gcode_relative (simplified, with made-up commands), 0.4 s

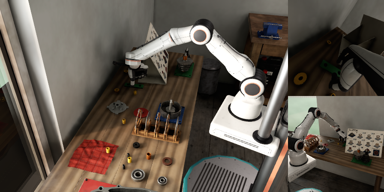R 759 -16 32, 4 -1 -100, 32 -95 2, 27, tips 24 33 154, 24 100 156, 9 62 105, -14 57 94, -31 56 84. Base. Camera -30 1226 1008, 40 -70 -59, -86 -51 1

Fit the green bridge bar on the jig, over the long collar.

G91 G1 X1.9 Y-0.3 Z-7.4 A-0.1 B-0.1 C0.6 S27.0
